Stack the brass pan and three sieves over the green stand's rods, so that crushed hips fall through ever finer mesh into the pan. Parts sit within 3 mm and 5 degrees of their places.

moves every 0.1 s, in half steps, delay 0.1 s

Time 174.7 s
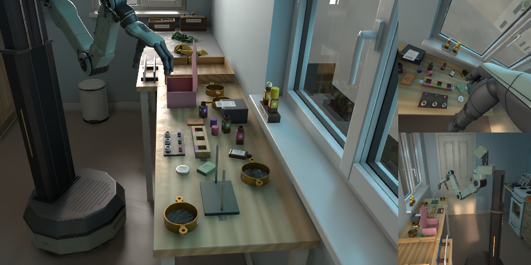C529 R456607572500600500595500469116t519487648i527625649m505626650r484626645e391618615

hold
R500496500
R500484500e500486500
R500470500e500470500
R500458500e500460500
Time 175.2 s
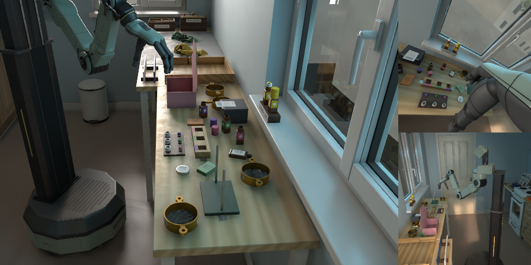C529 R456605571500600500595500469116t519487648i527625649m505626650r484626645e391617615

R498450500e502454498
R500450500e502454498
R500458500e500458500
R500460500e500460500
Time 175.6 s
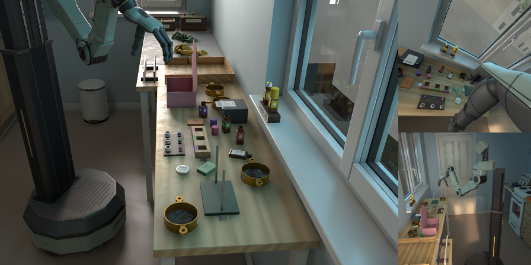C529 R456593571500600500595500469116t519487648i527625649m505626650r484626645e392604615

R500460500e500460500
R500462502e500462502
R500462502e500462502
R500460500e500460500
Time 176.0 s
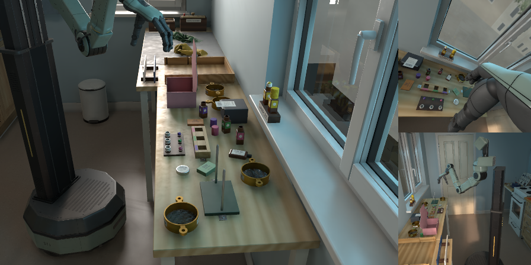C529 R456584572500600500595500469116t519487648i527625649m505626650r484626645e392596615

R500460500e500460500
R500464500e498464502
R500476500e496472504
R500490500e496486504
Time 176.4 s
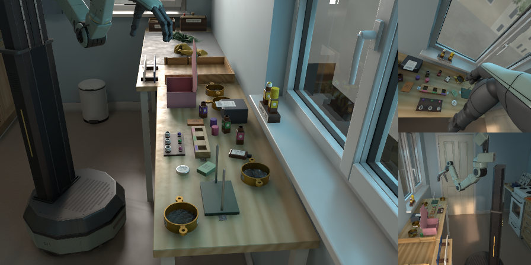C529 R456577572500600500595500469116t519487648i527625649m505626650r484626645e391588615

hold
R500500500
hold
hold
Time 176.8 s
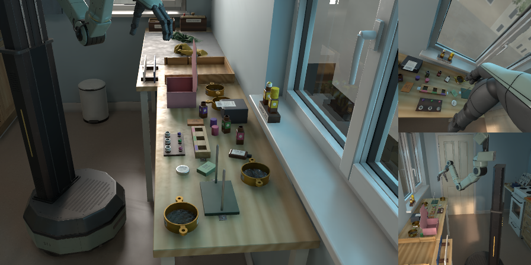C529 R456577571500600500595500469116t519487648i527625649m505626650r484626645e391587615

hold
B500500495
B500500487
B500500476
B500500466
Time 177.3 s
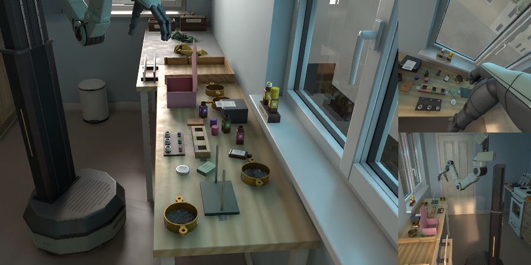C529 R453576568500600500594500466116t519487648i527625649m505626650r484626645e388587613

R496500496 B500500458
B500500451
B500500445
R500498500 B500500441
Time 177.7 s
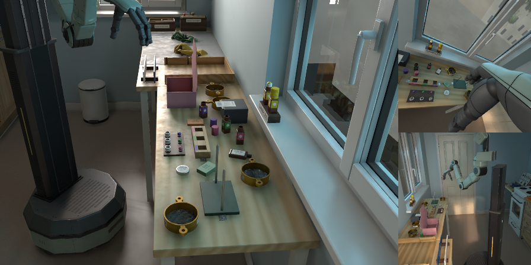C529 R438577553500600500589500455116t519487648i527625649m505626650r484626645e380587605

B500500439
B500500438
R498500500 B500500439
B500500443
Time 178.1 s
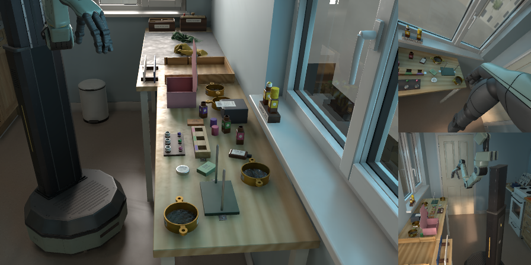C529 R411576532500600500579500439116t519487648i527625649m505626650r484626645e364587595

B500500447
B500500453
B500500460
R504500502 B500500468
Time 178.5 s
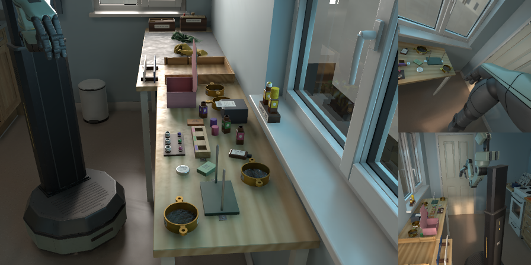C529 R382576517500600500567500426116t519487648i527625649m505626650r484626645e346587587

B500500478
B500500488
R504498502 B501500497
B505500503
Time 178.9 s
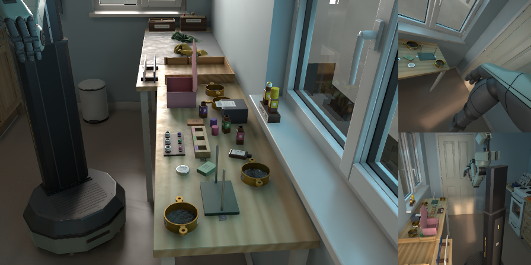C529 R372576514500600500563500422116t519487648i527625649m505626650r484626645e342587586

B511500507
B518500510
B524500513
R504504496 B530500516
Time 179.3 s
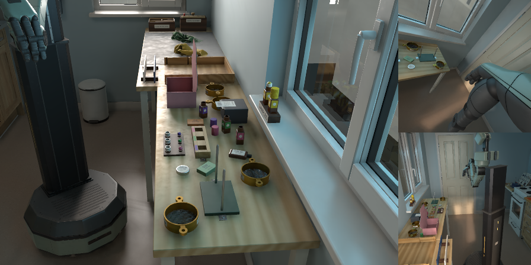C529 R378576512500600500564500423116t519487648i527625649m505626650r484626645e347587583

B535501519
B540501521
R504500500 B545501522
B549501524
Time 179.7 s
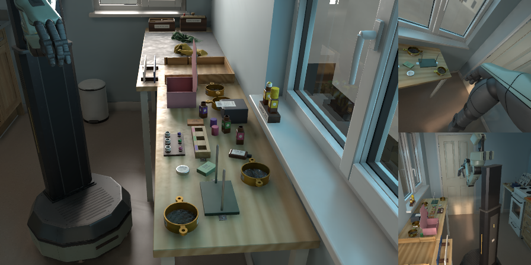C529 R401576502500600500569500427116t519487648i527625649m505626650r484626645e367587570

B553501527
B556502529
B559502531
B560502530
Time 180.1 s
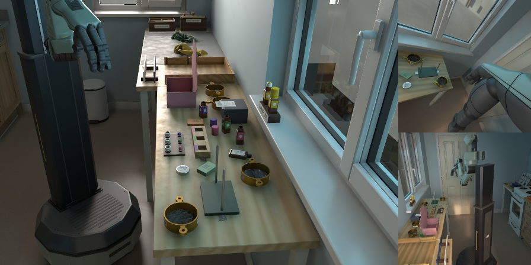C529 R433576492500600500575500434116t519487648i527625649m505626650r484626645e394587556

R502500502 B562502530
B563502531
B563502531
B562502532
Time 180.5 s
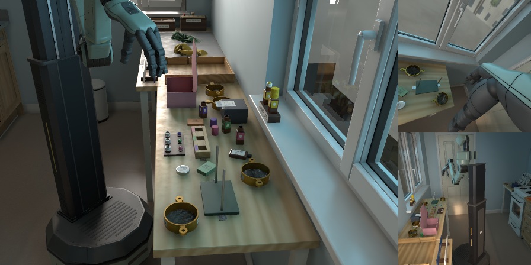C529 R470576484500600500581500441116t519487648i527625649m505626650r484626645e425587544

B562502531
B560502530
B557502529
B554502527
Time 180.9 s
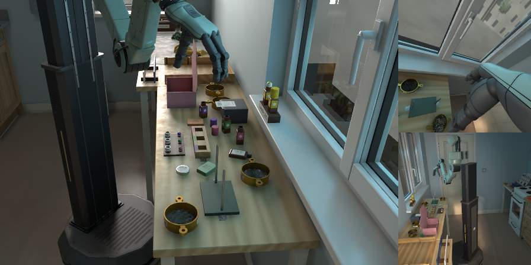C529 R508577479500600500587500450116t519487648i527625649m505626650r484626645e456587535

B551501524
B547501522
B542501522
B537501520
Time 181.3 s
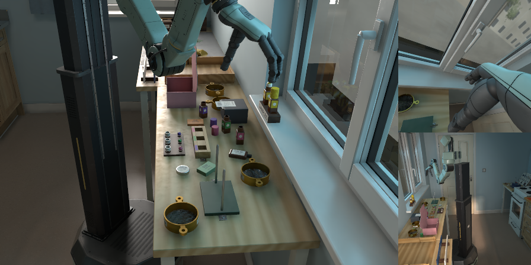C529 R534577478500600500590500456116t519487648i527625649m505626650r484626645e476587530

B532501516
R494498500 B527501513
B521501510
R496498500 B515500507
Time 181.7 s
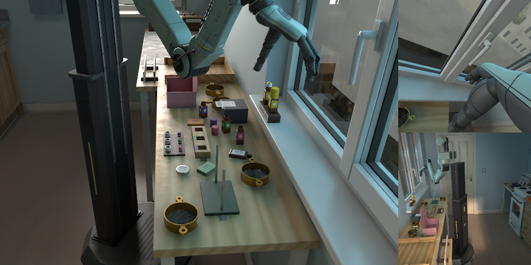C529 R556577479500600500592500461116t519487648i527625649m505626650r484626645e496587527

B509500504
hold
hold
R495514520498496496500t500501500i500499500m500499500r500499500 B500500500
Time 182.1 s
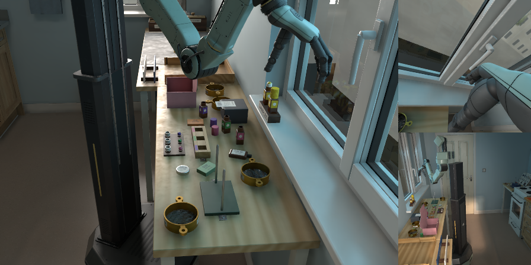C529 R560577478500600500592500462116t519487648i527625649m505626650r484626645e498587527

R493534542496490494500t500504501i500496501m500496500r500496500
R490556566496484492500t500507501i500493501m500493500r500493500
R487568586496480492500t500509501i500491501m500490500r500490500
R481574601498476492500t500510500i500490500m500489500r500489500
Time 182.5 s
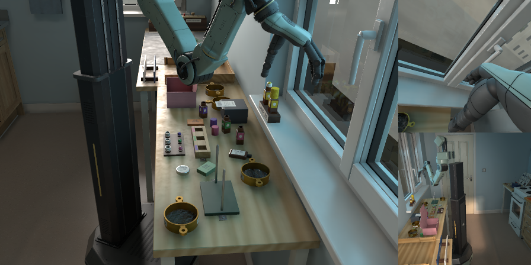C529 R558586489505600497595494470108t520493649i527619650m505620650r484621645e492601537

R477572605500474494500t500511500i500490500m500489500r500489500
R475570607500474496500t500511500i500490500m500489500r500490500
R473566607500474498500t500511500i500490500m500489500r500490500
R471562611500472500500t500511500i500490500m500489500r500489500
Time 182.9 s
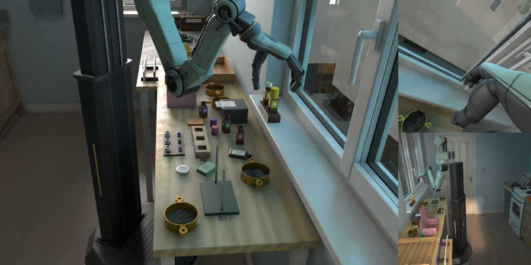C529 R553601512510599496599489489081t520506649i527606650m505606650r484607645e481617555

R469558613500472502500t500510500i500490500m500489500r500489500
R465554613502472502500t500510500i500490500m500489500r500489500
R463550613502470504500t500510500i500490500m500489500r500489500
R466548615500468504500t500509500i500489500m500489500r500489500
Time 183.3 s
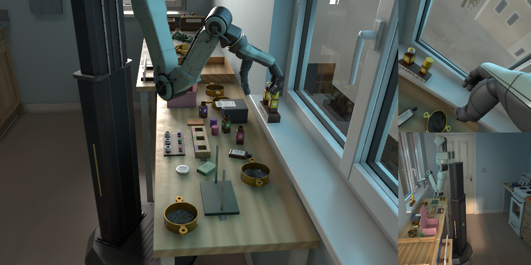C529 R547612534511599497599490508058t520517649i527595650m505594650r484595645e472624568

R466548617500468506500t500509500i500494500m500495500r500495500
R468544617502466506500t500503500i500495500m500496500r500496500
R470542617502464506500t500503500
R470542619502462506500t500502499i500496499
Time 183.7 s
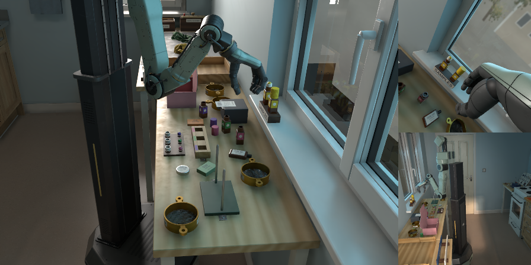C529 R540623560508600499595493532038t520527649i527585650m505584650r484585645e460629583

R472542619502462506500t501510498i500493498m500496499
R476542619502462504500t500501500i500500499m500499500
R482542621500460504500i500502501m500501500
R484542617500462504500
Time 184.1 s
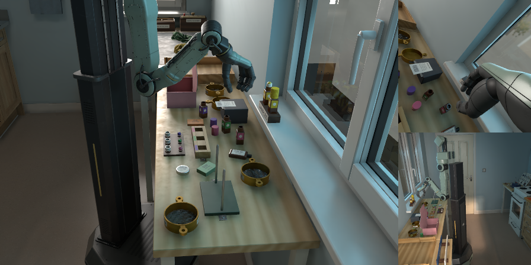C529 R533633590503600500580497560030t520532648i527580649m505581650r484583645e446630593

R487542612502464504500m500501500
R489542610502464502500
R491542610502464502500
R493542612502464502500
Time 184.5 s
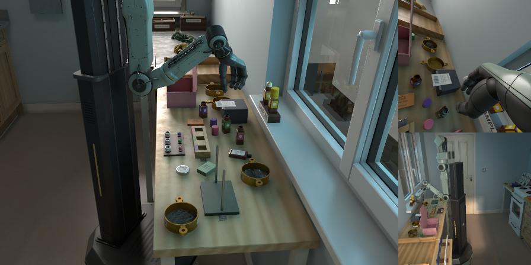C529 R530642615501600499560500580034t520530649i527582650m505583650r484583645e443630593

R495542614500464502500
R494544618500464500500
R492544620502462500500
R490548620502460500500
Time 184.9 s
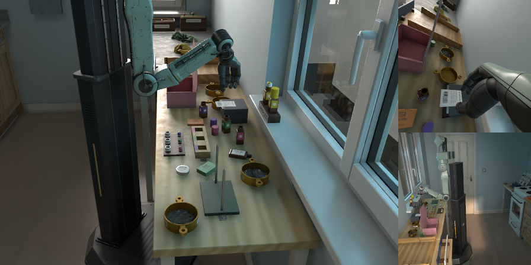C529 R528652641500600497535503594034t520530649i527582650m505583650r484583645e448630593

R490554618502460500500
R491558604504464500500
R495558582506468500500
R496548558506476500500
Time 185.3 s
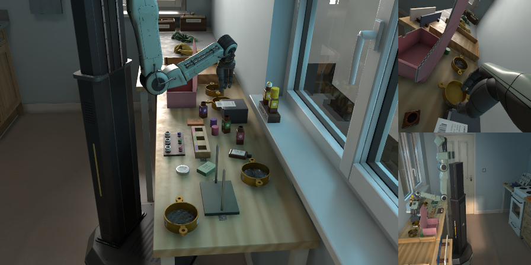C529 R526664664500600497507503600034t520530649i527582650m505583650r484583645e457629597

R497530532504486500500
R498516516504492500500
hold
hold
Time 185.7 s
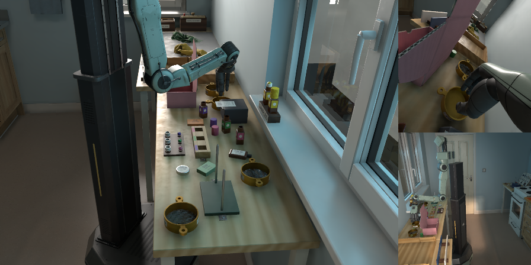C529 R526670671500600499497501600034t520530649i527582650m505583650r484583645e459629599

hold
R500516500
R500532502
R500538502500502500500
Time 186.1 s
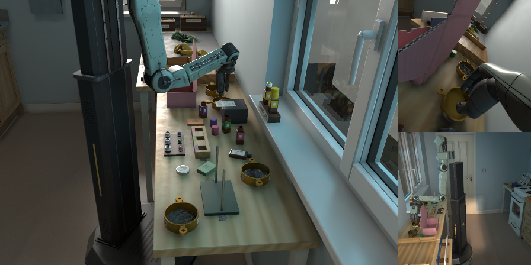C529 R526673671500600500497500600034t520530649i527582650m505583650r484583645e458629599

R500538500t500499500i500501499m500501500r500501500
R498532500t500495500i500505499m500505500r500505500
R500524500t500492500i500508500m500508500r500508500
R500518500t500489500i500511500m500510500r500510500
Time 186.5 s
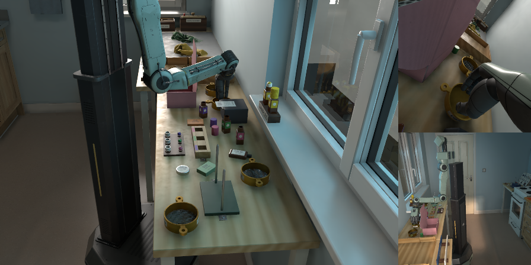C529 R526681671500600500498500600040t519527649i527585650m505586650r484586645e457629598

R502512502
R514508508t500493500m500504500r500504500
R526504515t500493500r500504500
R543506525t500492500m500503500r499505500
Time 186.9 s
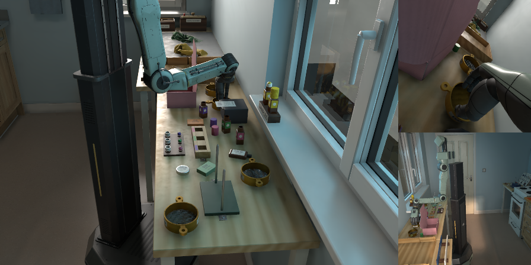C529 R527683673500600500498500600052t520522648i527593650m506592649r484592645e460629600

R551506528i500503501m500504501r499506500
R545506525500500500500t500491501m499505501r499507501
R531508517t500490501r498508501
R516508510t500500501i500497500m499499501r499499501
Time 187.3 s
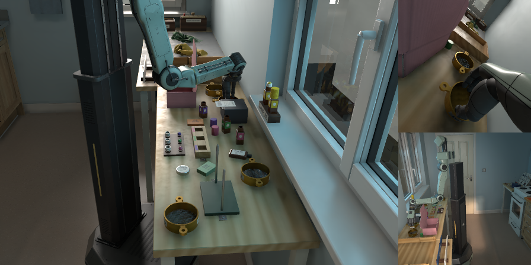C529 R536683678500600501497499600052t519522648i527594650m506592649r485591645e469627605

Rt500503501i500494500m500496501r499496501
Rt500504500
Ri500494500m500496500r500497500
R500506498t501513497i500492498m500496499
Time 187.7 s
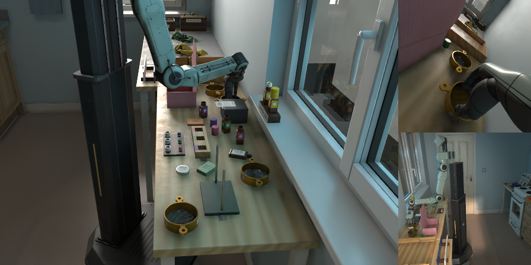C529 R538683679500600501497499600046t519524649i527589650m505589650r484588646e469627605

Rt502525494i500486497m500492498
R498494498t503528492i500485496m500491498
R500474498t499490502i500505501m500500501
R502458500
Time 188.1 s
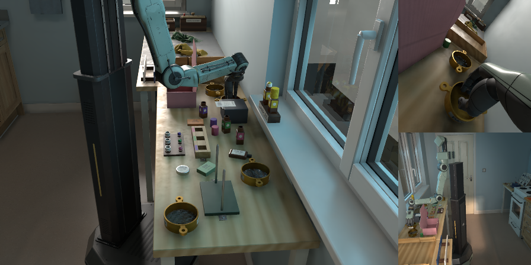C529 R538682679500600501498499600008t522550643i527573647m505581648r484587645e469627605

R500458502498502500500
R502464504500508500500
R508472506500516500500t500494500i500504500m500504500r500503500
R510480506500518502500t500492500i500507500m500508500r500507500
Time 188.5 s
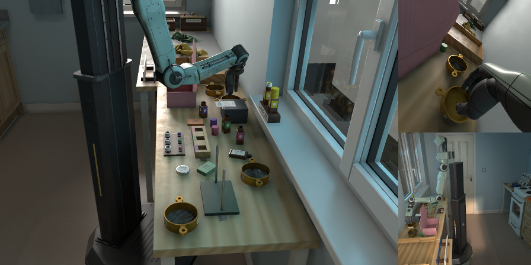C529 R538673679500600501502499600039t519527648i527585650m505585650r484587645e469627605

R506486506500512502500t500490500i500510500m500510500r500510500
R504490504500508500500t500489500i500511500m500511500r500511500
R502494502500506498500t500488500i500511500m500511500r500511500
Rt501488500i500511500m500511500r500511500
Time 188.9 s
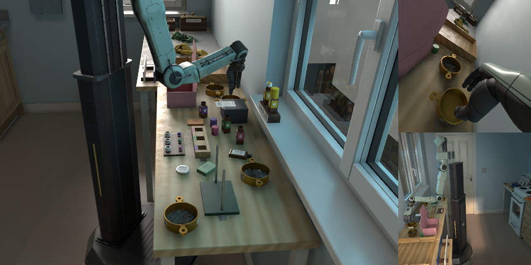C529 R540670680500600500511500599060t519517648i527595650m505596650r484597645e469627605

R500498500500502500500t501488500i500511500m500511500r500511500
Rt500489500i500511500m500511500r500510500
Rt500489500i500511500m500511500r500510500
Rt500489500i500511500m500511500r500511500
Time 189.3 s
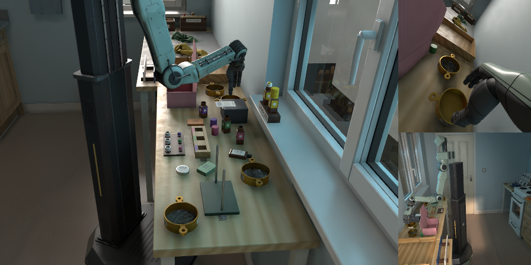C529 R540670680500600500513500599092t519501648i527612650m505612650r484612646e469627605

R500500500t500489500i500510500m500511500r500510500
Rt500492499i500508499m500509500r500509500
hold
hold
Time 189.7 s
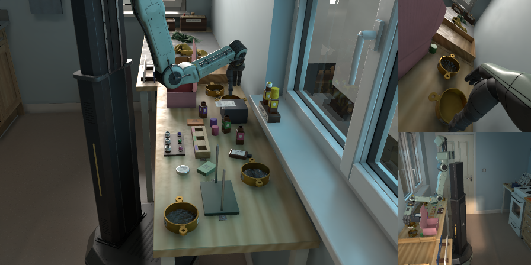C529 R540670680500600500513500599116t519488648i527624649m505625650r484625646e469627605

hold
hold
R498522494498504500500
R496546490498508500500
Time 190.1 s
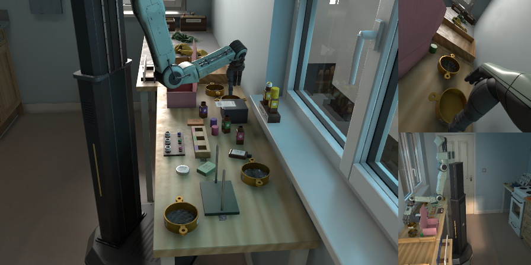C529 R540672680500600500514500599116t519487648i527622650m505626650r484626646e468627605

R496556492
R498554496t500506501i500499500m500498500r500498500
R500548498t500509501i500496500m500495500r500495500
R500538500t500512501i500494500m500491500r500492500
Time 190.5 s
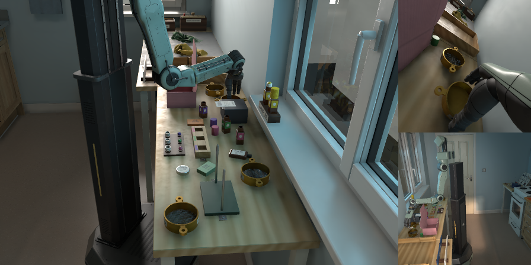C529 R539684679500600499516501599110t520493649i527618651m505624650r484624646e466627604

R500522500t500511500i500503499m500490500r500490500
Rt500500501i500506498m500489500r500489500
Rt500502501i500502500m500501500r500496500
Rt500508501i500496501m501500500
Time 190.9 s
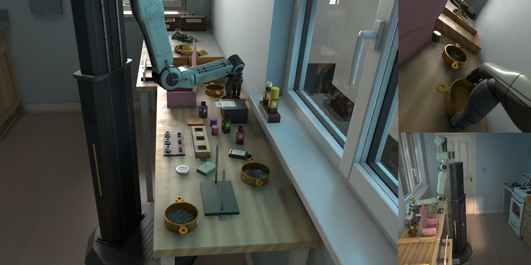C529 R539686679500600499516501599104t519496649i527622650m505615650r484613646e466627604

Rt500517501i500491502m500499500
R500498500t500518501i500490502m500496500
R500494500m500495500
R500474506t501515501
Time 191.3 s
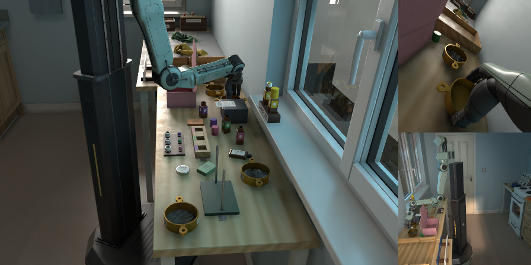C529 R539686679500600499516501599099t519500649i527619650m505617650r484614646e466628604

R498450514
R495428528
R491416534
R492422514500504500500
